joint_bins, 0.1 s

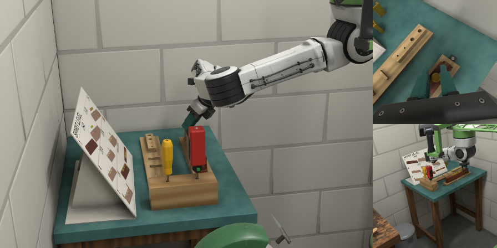R joints 4 75 99 103 -42 -65 118, 634 -471 890, 33 -49 -81, -82 -57 0, 25. Torso joints 448. Base. Camera 1261 1165 1549, -33 -88 -35, -93 36 -3

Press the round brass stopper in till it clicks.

128 128 128 128 128 128 128 18 128 128 128 128
